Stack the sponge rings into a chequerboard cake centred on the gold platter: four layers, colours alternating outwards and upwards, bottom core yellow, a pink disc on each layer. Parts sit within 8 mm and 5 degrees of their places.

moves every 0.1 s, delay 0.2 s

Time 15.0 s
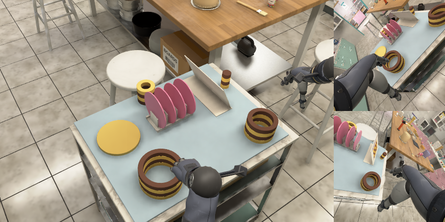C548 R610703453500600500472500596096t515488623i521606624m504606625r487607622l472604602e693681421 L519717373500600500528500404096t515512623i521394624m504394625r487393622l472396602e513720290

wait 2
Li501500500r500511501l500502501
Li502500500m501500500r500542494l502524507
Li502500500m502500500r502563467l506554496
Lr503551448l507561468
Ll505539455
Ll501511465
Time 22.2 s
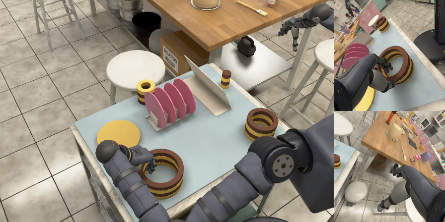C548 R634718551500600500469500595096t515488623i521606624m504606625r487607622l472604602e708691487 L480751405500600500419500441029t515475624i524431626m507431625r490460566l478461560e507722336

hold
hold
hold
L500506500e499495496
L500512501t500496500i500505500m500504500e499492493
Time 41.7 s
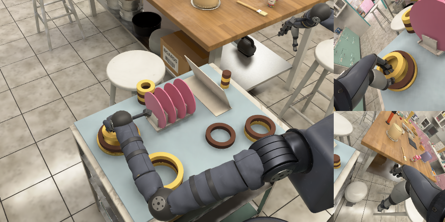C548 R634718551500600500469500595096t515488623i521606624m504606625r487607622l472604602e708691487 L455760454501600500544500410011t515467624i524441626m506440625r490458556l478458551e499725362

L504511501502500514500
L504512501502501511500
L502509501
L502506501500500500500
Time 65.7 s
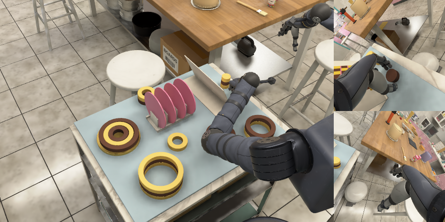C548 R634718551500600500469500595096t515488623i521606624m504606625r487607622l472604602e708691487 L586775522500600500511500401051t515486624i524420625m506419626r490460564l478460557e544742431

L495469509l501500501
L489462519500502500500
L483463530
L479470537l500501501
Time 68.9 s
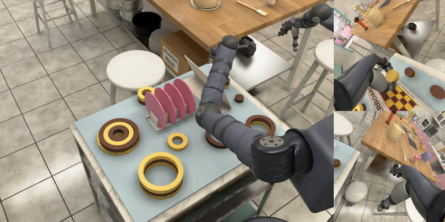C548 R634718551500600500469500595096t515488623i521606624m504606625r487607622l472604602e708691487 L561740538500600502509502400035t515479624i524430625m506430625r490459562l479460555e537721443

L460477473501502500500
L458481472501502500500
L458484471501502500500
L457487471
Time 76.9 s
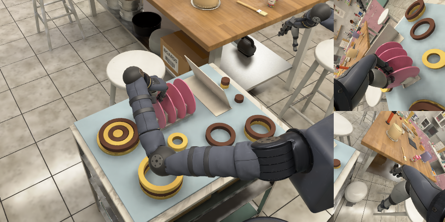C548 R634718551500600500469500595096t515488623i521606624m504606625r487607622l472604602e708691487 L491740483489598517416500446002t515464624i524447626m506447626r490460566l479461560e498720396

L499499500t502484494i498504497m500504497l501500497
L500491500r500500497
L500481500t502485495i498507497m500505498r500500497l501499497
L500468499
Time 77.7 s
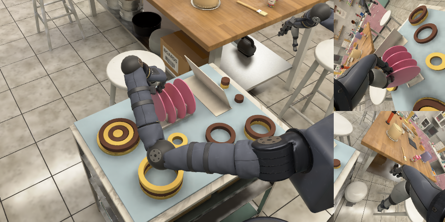C548 R634718551500600500469500595096t515488623i521606624m504606625r487607622l472604602e708691487 L490726483489598518417501444000t515462624i523448626m506448625r490460560l479460555e497715399

L477497487509488491500
L476501486509487491500
L477502485510488491500r500499499l500499499
L477502485510488491500
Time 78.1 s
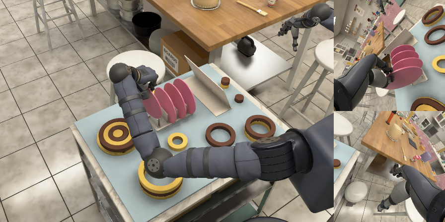C548 R633718551500600500469500595096t515488623i521606624m504606625r487607622l472604602e708691487 L482722478497596528428518433000t515462624i523448626m506447625r490459557l479460552e495716391

L476503486509487491500
L476504486509487491500r499499499l500499499e503509476
L476505486509488491500e504510478
L476505486510488491500
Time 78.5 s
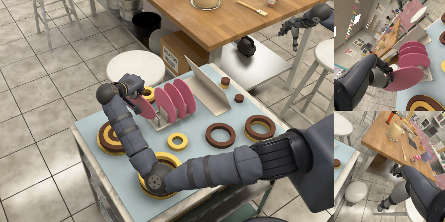C548 R634718551500600500469500595096t515488623i521606624m504606625r487607622l472604602e708691487 L472723473504591542445537425000t515462624i523448626m506447625r490458557l478459552e495720380

L477505486510488491500
L478506486509487491500
L478506486509487492500
L478507486509488492500
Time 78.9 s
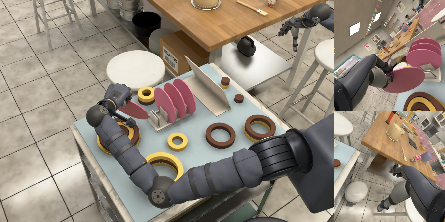C548 R634718551500600500469500595096t515488623i521606624m504606625r487607622l472604602e708691487 L461725467507583556466554423000t515462624i523448626m506447626r490458556l478458551e498726372

L479508487509488491500
L483508489508489492500
L488507492506491494500
L494504496
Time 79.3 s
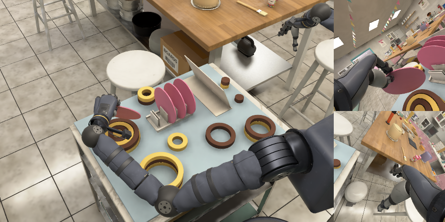C548 R634718551500600500469500595096t515488623i521606624m504606625r487607622l472604602e708691487 L452728462506574567489568427000t515461624i523448626m506447626r489458556l478458551e502733368

hold
L500499500500500500500
hold
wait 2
L501499500
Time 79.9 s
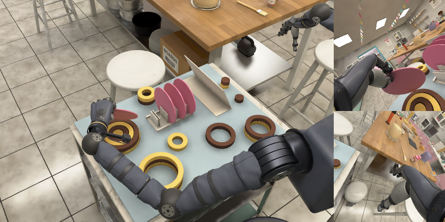C548 R634718551500600500469500595096t515488623i521606624m504606625r487607622l472604602e708691487 L449730460505571570496571429000t515461624i523448626m506447626r489458556l478458551e505736368

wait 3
L499510502
L497519504
L498518503
L499510501
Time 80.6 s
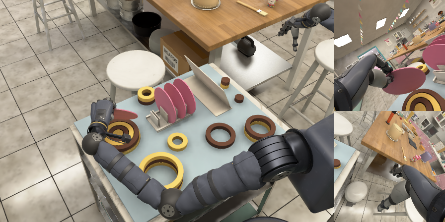C548 R634718551500600500469500595096t515488623i521606624m504606625r487607622l472604602e708691487 L449731461505571570495571429000t515461624i523448626m506447626r489458556l478458551e505737368

L500505499
hold
hold
hold
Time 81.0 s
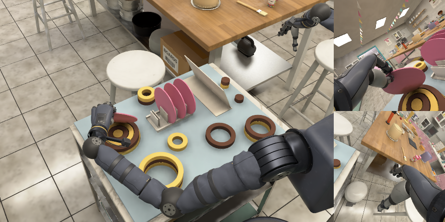C548 R634718551500600500469500595096t515488623i521606624m504606625r487607622l472604602e708691487 L448737462505571570496571429000t515461624i523448626m506447626r489458556l478458551e506738370

L500507488t502489497i499508497r500499500
L499515476t502491497i499507497m500506497
L499524469t502492498i499506498m500505498
L498532468t502493498i499504499m500504498e511508484
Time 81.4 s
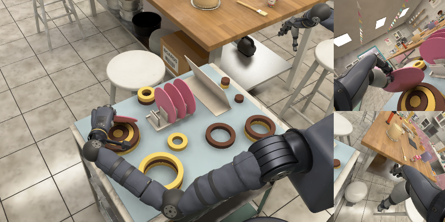C548 R634718551500600500469500595096t515488623i521606624m504606625r487607622l472604602e708691487 L449738460505571570496571429000t515462624i524448626m506447626r490458556l478458551e507739369

L498539471
L499542477t501494498i499503499m500502499
L499541483t500497499i500501499m500501500
L499537489t500499500i500499500m500499501
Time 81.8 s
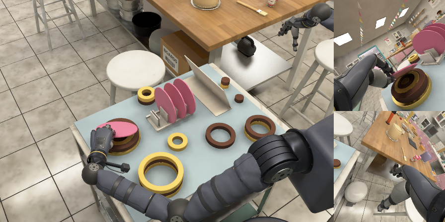C548 R634718551500600500469500595096t515488623i521606624m504606625r487607622l472604602e708691487 L448754445504570571496571430001t516464625i524448626m506448625r490457556l478458551e511743362

L500528494t500498499i500497500m500498500
L500520497t500498498i500496500m500497499
L500510499t500499499i500496500m500497499
Lt499501498i500490500m499493499r500502503l501502503
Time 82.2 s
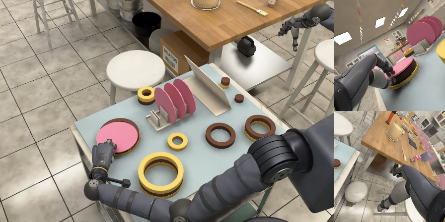C548 R634718551500600500469500595096t515488623i521606624m504606625r487607622l472604602e708691487 L447768441505570571496571430010t516470626i525446626m507445626r490457556l478458551e514746364

Li499490500m499493500r501503504l500501503
Lt499501499i499494499m500496500r500501505l501502506
Li499500499r500501503l500501504
Li500502500m500501500
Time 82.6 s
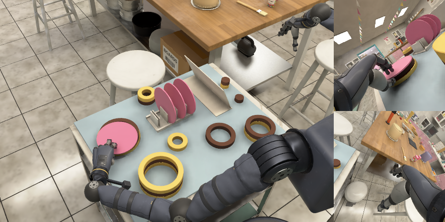C548 R634718551500600500469500595096t515488623i521606624m504606625r487607622l472604602e708691487 L447770441505571571496571430019t515471624i524436626m506437625r490459559l478459553e514746364

L502501496i500502500r500500502l500500502
L507503489r500500502
L508502487t500499500r500500502l501500502
L505497490t500497500r500500502
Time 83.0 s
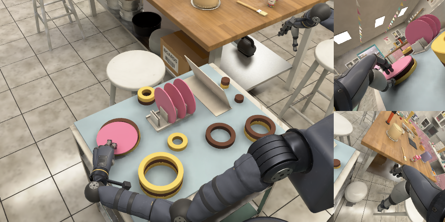C548 R634718551500600500469500595096t515488623i521606624m504606625r487607622l472604602e708691487 L448770440505571570495571429019t515471624i524438625m506438625r490460562l478460557e514746364

L501492496r500500502
L500492502r500500502
L500495508
L500497514
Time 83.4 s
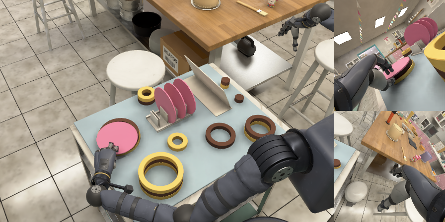C548 R634718551500600500469500595096t515488623i521606624m504606625r487607622l472604602e708691487 L450768436505571571496571429016t515469624i524438625m506438625r490460565l479460559e516747360

L500499516
L500500514
L500500511
L500500507t500500501
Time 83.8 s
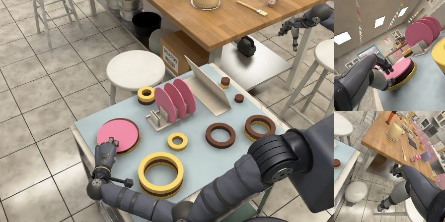C548 R634718551500600500469500595096t515488623i521606624m504606625r487607622l472604602e708691487 L450767441505571571495571429016t515469624i524438625m506438625r490460566l479460559e516747363

L500500504
hold
Lt500499500
hold
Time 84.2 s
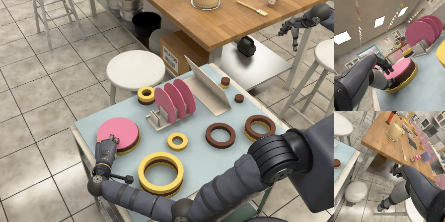C548 R634718551500600500469500595096t515488623i521606624m504606625r487607622l472604602e708691487 L450767445505571570496571429016t515469625i524438625m506438625r490460566l479460559e515747365

hold
L501494496
L502488492499501501500t501504499i500496500m500496500e498496488
L506485488495506503500t500507500i500493500m500493500
L511486485491510504500
L514488483490512505500
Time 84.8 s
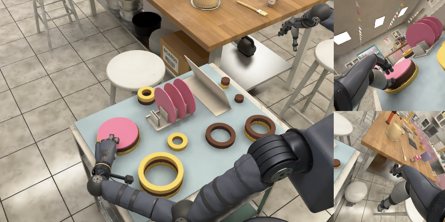C548 R634718551500600500469500595096t515488623i521606624m504606625r487607622l472604602e708691487 L450765443505571570495570429016t515469624i524437625m506437625r490460566l479460559e515747362

L515491482489513506500
L516493481489513506500
L517493481489513505500
L517493481489513505500
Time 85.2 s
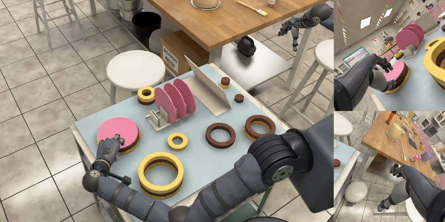C548 R634718551500600500469500595096t515488623i521606624m504606625r487607622l472604602e708691487 L456760435509581558477558422029t515475625i524431625m506431625r490460566l479460559e512741355

L517494480489513506500
L518495480489513506500
L518495481489513505500
L517496481489513505500
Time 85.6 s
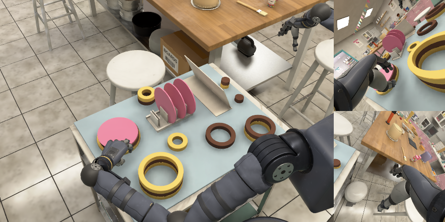C548 R634718551500600500469500595096t515488623i521606624m504606625r487607622l472604602e708691487 L462758428511589544460544420029t515475625i524431625m506431625r490460566l479460559e510735348

L517497481489513505500
L518497481489513505500e498487487
L518497481489513506500e499487487
L518498481489513506500e500490489
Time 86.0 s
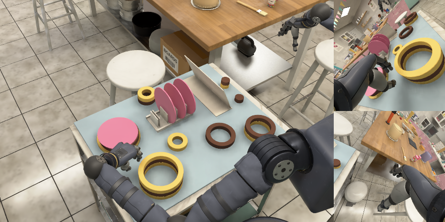C548 R634718551500600500469500595096t515488623i521606624m504606625r487607622l472604602e708691487 L470756417509597524439525425029t515475625i524431625m506431625r490460566l479460559e509730343

L517499481489512505500e500490490
L514501485491510504500e499487489
L511502489493508503500e497483489
L506502494496505502500
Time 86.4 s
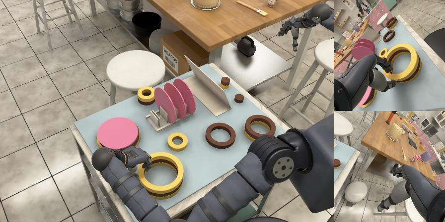C548 R634718551500600500469500595096t515488623i521606624m504606625r487607622l472604602e708691487 L478756408503600507424507435029t515475625i524431625m506431625r490460566l479460559e508726337

hold
hold
hold
hold
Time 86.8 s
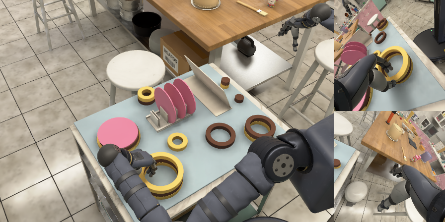C548 R634718551500600500469500595096t515488623i521606624m504606625r487607622l472604602e708691487 L481756405500600500419500441029t515475625i524431625m506431625r490460566l479460559e508721335

hold
Le503510505
Le504518510
Le504515508
hold
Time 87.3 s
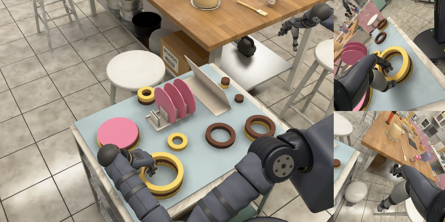C548 R634718551500600500469500595096t515488623i521606624m504606625r487607622l472604602e708691487 L481756405500600500419500441029t515475625i524431625m506431625r490460566l479460559e508723335

hold
hold
L500507500e500497497
L500513500t500494500i500504500m500504500e499493494
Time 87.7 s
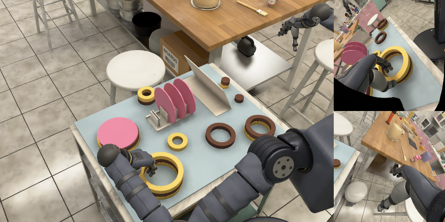C548 R634718551500600500469500595096t515488623i521606624m504606625r487607622l472604602e708691487 L481756405500600500419500441029t515475625i524431625m506431625r490460566l479460559e509727338

L500515499t500493500m500505500e500495495
L500514499t500493500i500504500m500505500
L500511500t500494500i500505500m500505500
L500506500t500499500m500505500
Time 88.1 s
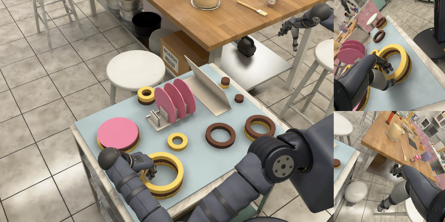C548 R634718551500600500469500595096t515488623i521606624m504606625r487607622l472604602e708691487 L481762405500600500419500441020t515470625i524435625m506435625r490460566l479460559e509725336

Li500505500m500505500
Li500505500m500499500
L500501500i500505500
Lt500496499i500501500m500502499
